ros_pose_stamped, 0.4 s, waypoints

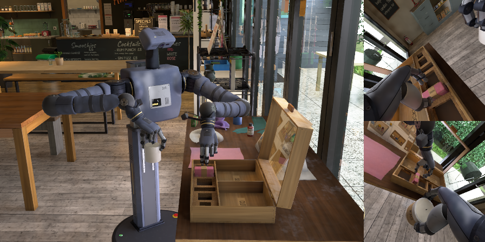R 429 -208 184, 1 0 -100, 74 67 1, 63, tips 15 8 124, 24 84 125, 6 86 125, -10 43 56, -22 41 51. L 547 -22 120, 0 0 -100, -83 56 0, 40, tips 15 -19 124, 24 -74 125, 6 -74 125, -10 -40 66, -21 -39 59. Base. Camera 1720 -851 743, -81 50 -30, 53 85 -2
right_pose: {position: {x: 0.4289, y: -0.2081, z: 0.1843}, orientation: {x: 0.407, y: 0.913, z: 0.002, w: 0.002}}
right_gripper: {position: 0.0627}
right_thumb: {thumb_x: 0.0152, thumb_y: 0.0075, thumb_z: 0.1242}
right_index: {index_x: 0.0239, index_y: 0.0845, index_z: 0.1254}
right_middle: {middle_x: 0.0062, middle_y: 0.0860, middle_z: 0.1251}
right_ring: {ring_x: -0.0097, ring_y: 0.0429, ring_z: 0.0557}
right_little: {little_x: -0.0217, little_y: 0.0413, little_z: 0.0511}
left_pose: {position: {x: 0.5470, y: -0.0223, z: 0.1199}, orientation: {x: -0.468, y: 0.884, z: -0.001, w: 0.000}}
left_gripper: {position: 0.0402}
left_thumb: {thumb_x: 0.0149, thumb_y: -0.0191, thumb_z: 0.1245}
left_index: {index_x: 0.0243, index_y: -0.0743, index_z: 0.1253}
left_middle: {middle_x: 0.0062, middle_y: -0.0743, middle_z: 0.1250}
left_ring: {ring_x: -0.0098, ring_y: -0.0400, ring_z: 0.0657}
left_little: {little_x: -0.0213, little_y: -0.0390, little_z: 0.0592}
base: {forward: 0.0000, left: 0.0000, turn_left: 0.000}

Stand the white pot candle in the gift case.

right_pose: {position: {x: 0.4286, y: -0.2078, z: 0.1853}, orientation: {x: 0.407, y: 0.913, z: 0.002, w: 0.003}}
right_gripper: {position: 0.0478}
right_thumb: {thumb_x: 0.0156, thumb_y: 0.0247, thumb_z: 0.1232}
right_index: {index_x: 0.0225, index_y: 0.0759, index_z: 0.1251}
right_middle: {middle_x: 0.0060, middle_y: 0.0784, middle_z: 0.1241}
right_ring: {ring_x: -0.0099, ring_y: 0.0423, ring_z: 0.0560}
right_little: {little_x: -0.0213, little_y: 0.0413, little_z: 0.0512}
left_pose: {position: {x: 0.5443, y: -0.0158, z: 0.1532}, orientation: {x: -0.468, y: 0.884, z: -0.001, w: 0.000}}
left_gripper: {position: 0.0490}
left_thumb: {thumb_x: 0.0149, thumb_y: -0.0141, thumb_z: 0.1245}
left_index: {index_x: 0.0233, index_y: -0.0793, index_z: 0.1253}
left_middle: {middle_x: 0.0062, middle_y: -0.0794, middle_z: 0.1250}
left_ring: {ring_x: -0.0098, ring_y: -0.0401, ring_z: 0.0659}
left_little: {little_x: -0.0210, little_y: -0.0390, little_z: 0.0593}
base: {forward: 0.0000, left: 0.0000, turn_left: -0.001}
